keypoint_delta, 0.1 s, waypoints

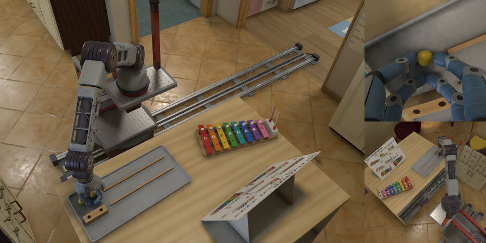R -328 1178 635, 0 100 -1, 97 0 24, 21, tips 19 -19 147, 18 19 147, -18 8 147, -18 -6 147. Base. Camera 1204, 2 75 66, 100 -2 0

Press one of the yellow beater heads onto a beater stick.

R500500500518501504482501496t499518493i500474488m500477486r500525485 B500499500
